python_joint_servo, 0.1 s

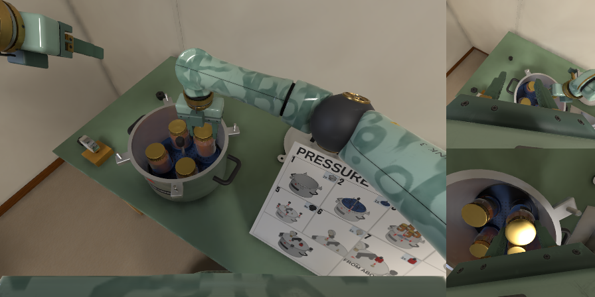R joints 75 -5 -78 60 101 -110 -72, 503 55 148, -1 0 -100, -17 -99 0, 55. L joints 80 70 -58 128 88 -85 -111, 511 273 393, 71 -18 -68, -24 -97 0, 59. Torso joints 354. Base. Head 0 56. Camera 132 0 619, 56 0 -83, 0 -100 0
right.servo_j([1.303, -0.080, -1.370, 1.055, 1.761, -1.926, -1.255])
right.gripper.move(0.055)
left.servo_j([1.394, 1.217, -1.019, 2.229, 1.538, -1.475, -1.942])
left.gripper.move(0.059)
torso.move(0.354)
base.move(0.000, 0.000, 0.000)
head.move(0.000, 0.978)

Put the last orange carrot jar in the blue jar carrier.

right.servo_j([1.301, -0.070, -1.368, 1.057, 1.748, -1.917, -1.266])
right.gripper.move(0.045)
left.servo_j([1.394, 1.216, -1.019, 2.230, 1.537, -1.476, -1.941])
head.move(0.000, 0.979)
